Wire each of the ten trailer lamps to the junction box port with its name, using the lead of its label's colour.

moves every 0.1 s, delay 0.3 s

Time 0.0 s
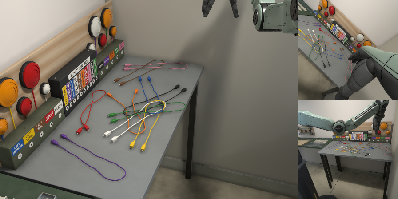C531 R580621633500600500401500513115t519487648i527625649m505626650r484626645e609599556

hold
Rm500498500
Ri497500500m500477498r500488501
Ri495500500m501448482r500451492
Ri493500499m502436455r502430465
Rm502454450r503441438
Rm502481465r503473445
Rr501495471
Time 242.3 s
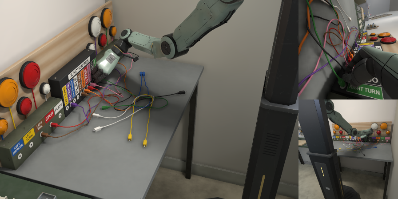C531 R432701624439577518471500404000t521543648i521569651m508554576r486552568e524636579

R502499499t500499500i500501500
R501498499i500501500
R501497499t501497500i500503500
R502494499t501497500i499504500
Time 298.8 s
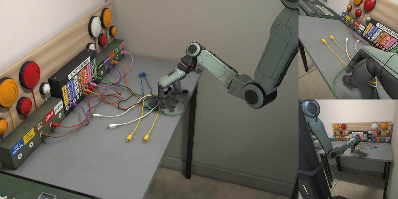C531 R521703571502598480400500491007t519538649i521575651m508553589r487549579e603661523

R517505501499517500500
R517505501499517500500
R516506501499515500500
R513507501499512500500
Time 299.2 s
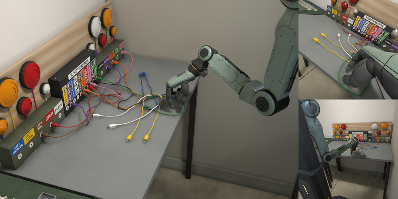C531 R529704571496597478402500517006t519538649i521575651m508553589r487549579e611662513

R508509500500507500500
R506509499
R507506498
R510503497
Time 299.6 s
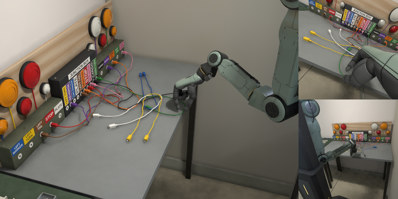C531 R535707571490597478408500539006t519538649i521575651m508553589r487549579e617662504

R512502496
R514503496i500499499
R514504495
R511503496
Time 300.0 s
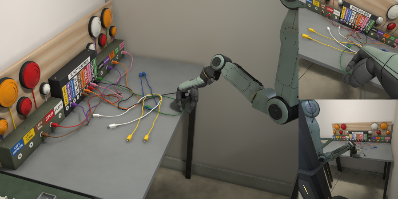C531 R539709570490597478409499541006t519539649i521575651m508553589r487549579e618662501

R506504498i500499500
R502505500
R499505500
R498504500
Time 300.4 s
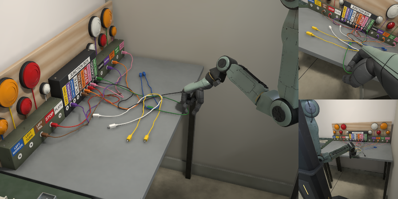C531 R544711568490597478409499541006t519539649i521574650m508553589r487549579e620661497

hold
hold
R499500501
R498501502
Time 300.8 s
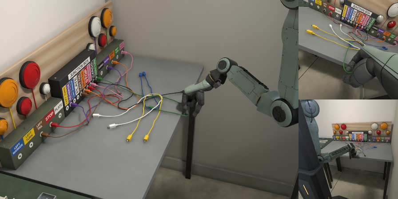C531 R544713568490597478409500541005t519539649i521574650m508553589r487549579e620661497

R498503501
R498505501
R499505500
R500503500
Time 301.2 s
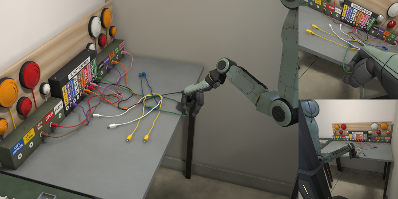C531 R544713569490597478409500541005t519539649i521573650m508553589r487549579e620661497

R500502500
Ri500501500
hold
hold
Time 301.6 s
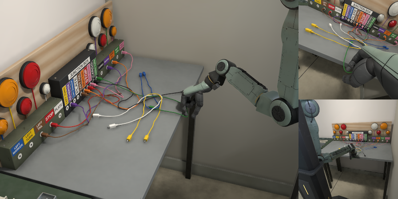C531 R543715569490597478409500541005t519538649i521573650m508553589r487549579e620662498

R502500499
R505500498i499502501
R507500498
R509500497
R510499497
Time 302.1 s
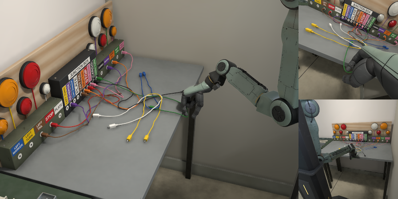C531 R544715569490597478409500541006t519538649i521574650m508553589r487549579e620661497

R509499498i500499499
R507500498
R505500498
R501500500
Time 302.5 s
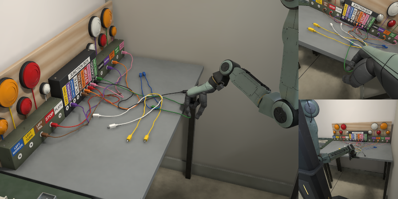C531 R548714567490597478409499541006t519538649i521575651m508553589r487549579e621661495

R496500503i500499500
R491500505
R489500506
R490500505
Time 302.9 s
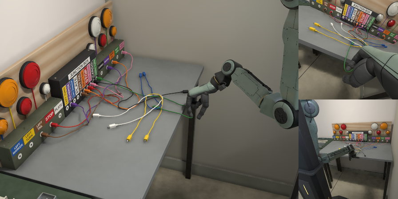C531 R549715567490597478409500541006t519539649i521574650m508553589r487549579e621661493

R493500504
R497500502
hold
hold
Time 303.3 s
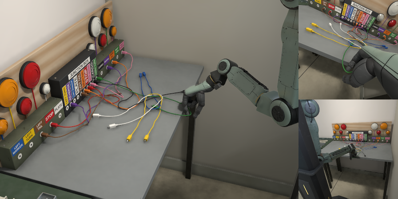C531 R545715569490597478409500541005t519539649i521574650m508553589r487549579e620661497

R500499500t500504500i500497500
R500498500t500505500i501495500
Rt500505500i501495500
Rt500505500i501495500
Rt500505500i500495500
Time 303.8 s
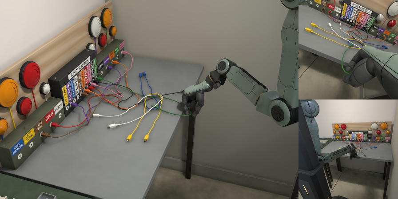C531 R545714570490597478409500541003t519540649i521572650m508553589r487549579e620662498

Rt500505500i500495500
Rt500505500i501495500
R500499500t500506500i501494499
R500496500t500508499i501493498
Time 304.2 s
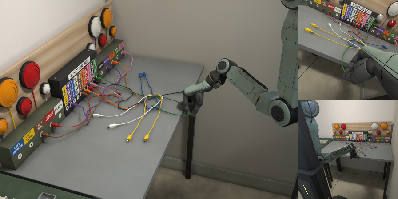C531 R545714570490597478409500541000t520546649i522566651m508553589r487549579e620662498

R500492500t500508498
R500484500t501512496i502488496m500500497r500500497
R499478500t501515494i503483494m500499496
R497472502t501515494r500500496
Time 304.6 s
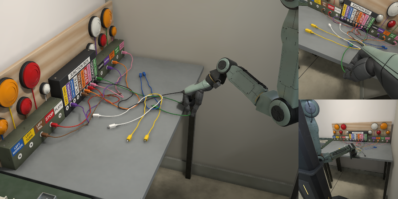C531 R545713570490597478409500541000t519548650i522566651m508553589r487549579e620662498

R494467503m500500496r500500497
R491465504m500500496r500500497
R489465505m500500496r500500497
R485465506499500500500m500500496r500501497
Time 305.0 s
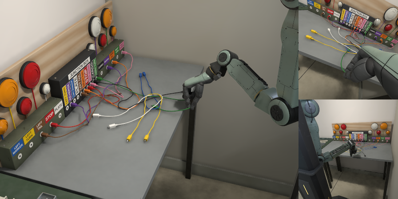C531 R544702570490597479409499541000t520550649i522563651m508552586r487549576e619662499

R482466507m500500496r500501497
R481469508m500500496r500501497
R481471508m500501497r500501497
R481475508r500501497
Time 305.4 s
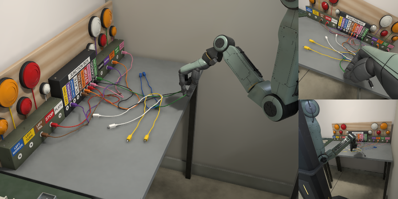C531 R538687573490597478409500541000t520549649i522563651m508552580r487550572e615662506

R482477508m500502499r500501498
R484479507m500501499
R486480506
R491482505
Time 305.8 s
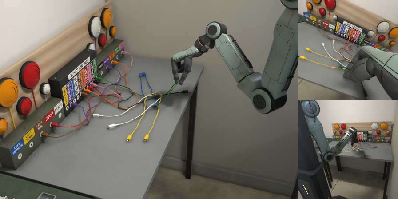C531 R530675577490597478409500541000t520550649i522563651m508553577r486551568e608662517

R496483503
R499484501
R501485501
R502489501
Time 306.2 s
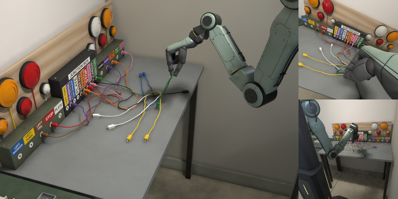C531 R525666579490597478409500541000t519550649i522563651m508554576r486551567e602660525

R501493501
R501497500
hold
hold
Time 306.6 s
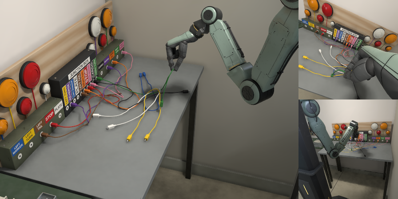C531 R525661580490597478409500541000t519550649i522563651m508554576r486551567e600659529

hold
hold
hold
hold
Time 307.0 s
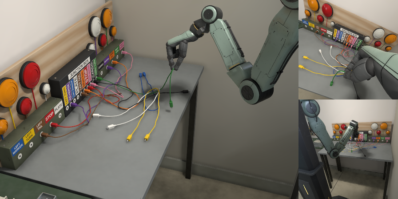C531 R525660580490597478409500541000t519550649i522563651m508554576r486551567e600659529

hold
hold
hold
hold
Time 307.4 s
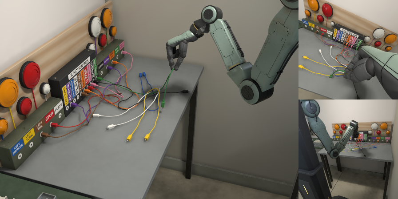C531 R525660580490597478409500541000t519550649i522563651m508554576r486551567e600659529

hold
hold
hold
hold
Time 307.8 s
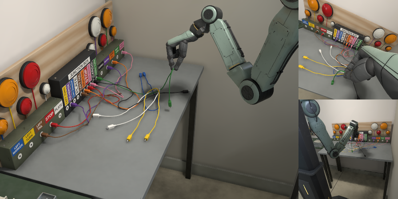C531 R525660580490597478409500541000t519550649i522563651m508554576r486551567e600659529

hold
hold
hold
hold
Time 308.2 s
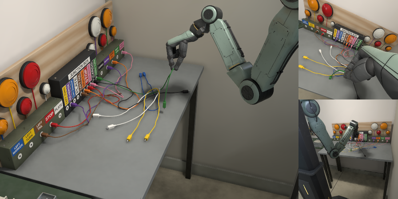C531 R525660580490597478409500541000t519550649i522563651m508554576r486551567e600659529

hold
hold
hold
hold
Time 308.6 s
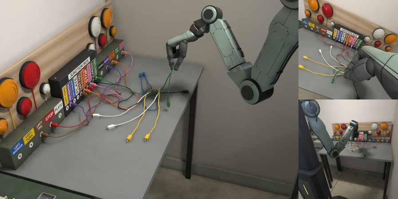C531 R525660580490597478409500541000t519550649i522563651m508554576r486551567e600659529

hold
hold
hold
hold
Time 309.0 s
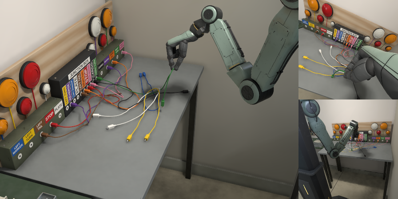C531 R525660580490597478409500541000t519550649i522563651m508554576r486551567e600659529

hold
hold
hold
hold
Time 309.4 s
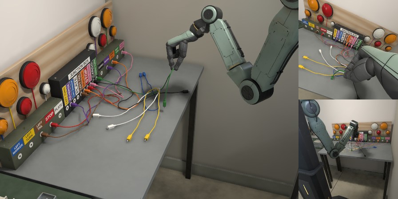C531 R525660580490597478409500541000t519550649i522563651m508554576r486551567e600659529

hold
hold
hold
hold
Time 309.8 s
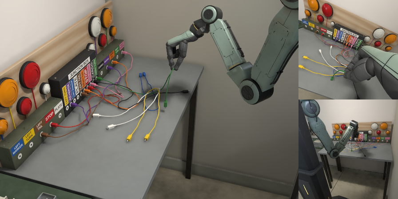C531 R525660580490597478409500541000t519550649i522563651m508554576r486551567e600659529

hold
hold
R500500497
R499501493
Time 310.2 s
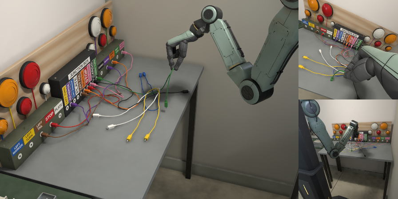C531 R525660580490597478409500541000t519550649i522563651m508554576r486551567e600659529

R499502488
R499502484
R498502482
R498503481
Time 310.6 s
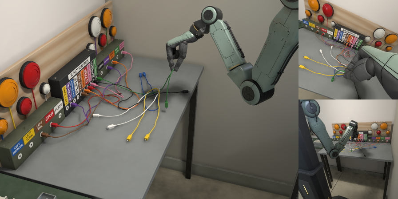C531 R525661578490597478409500541000t519550649i522563651m508554576r486551567e600659528

R498504481
R499504482
R499504485500501500500
R500506489
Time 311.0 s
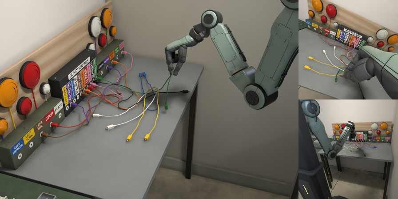C531 R524662570490597478409500541000t519550649i522563651m508554576r486551567e602660523

R501509495
R502511501
R504514507
R507515513
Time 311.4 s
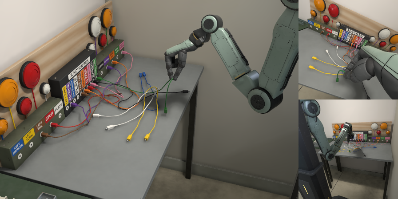C531 R524664564490597478409500542000t519550649i522563651m508554576r486551567e605661518

R509516517
R511518519
R512521519
R513524519
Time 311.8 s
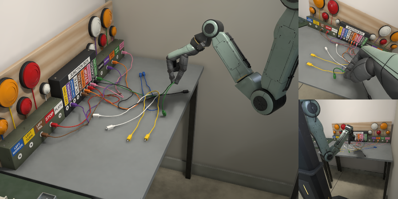C531 R526671568490597478409500542000t519550649i522563651m508554576r486551567e608662516

R514526519
R515527518
R515529515
R515529512
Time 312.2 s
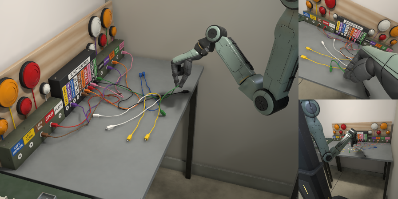C531 R532680576490597478409500542000t519550649i522563651m508554576r486551567e609662515

R515529509
R514529507
R512526504
R511522502
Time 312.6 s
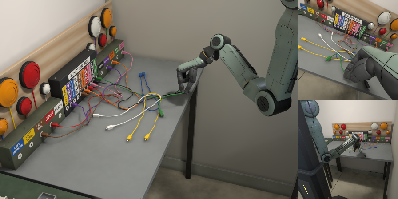C531 R539693582490597477409500542000t519550649i522563651m508554576r486551567e611662514

R510519500
R508516499
R505511499
R503507500
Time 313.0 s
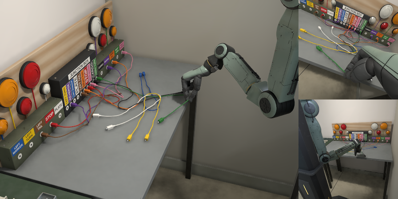C531 R544704584490597478409500542000t519550649i522563651m508554576r486551567e613662511

Rt501507497i501492497m500499503r500499503
Rt500495499i499505499m500499507r500497507
Rt500486500i498513500m500497510r500498508
Rt500485500i498515500m500499510r500499507
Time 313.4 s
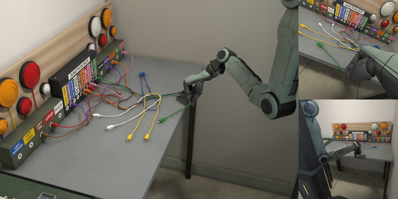C531 R546709583490597478409500542000t519550649i522563651m508554576r486551568e614662509

Ri498512500r500500506
Rt500496500i499505500
Ri500501500m500501501
hold
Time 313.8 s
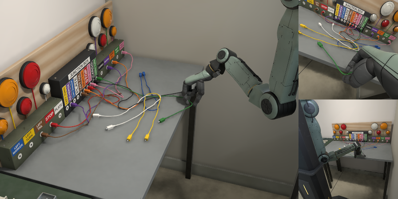C531 R546709583490597478409500542008t519536649i521576650m508552588r487549577e614662509

Ri500499500
R500499500
R500498500
R500497500
R500496500t501504499i501496499m500500499r500500499
R500494500t500501500i500499500m499500500r500499500
